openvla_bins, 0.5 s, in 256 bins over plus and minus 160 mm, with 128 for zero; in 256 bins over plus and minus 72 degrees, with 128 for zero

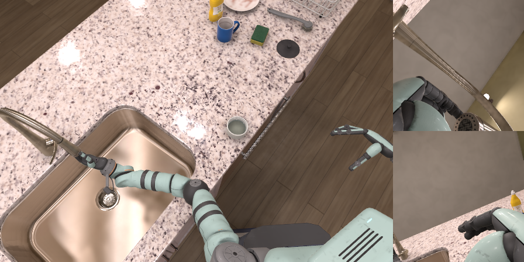R 383 49 783, -89 39 24, -31 -90 31, 81, tips 13 -10 103, 18 89 104, 3 90 105. L -401 72 1005, -24 -49 -84, 89 24 -40, 18, tips 13 -18 104, 12 -59 105, 5 -37 55. Camera 1190, 0 -40 -92

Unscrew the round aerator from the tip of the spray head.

128 128 128 128 128 128 255 128 128 128 128 128 128 128 128 128 128 128 128 145 164 189 8 128 128 128 128 128 128 128 127 126
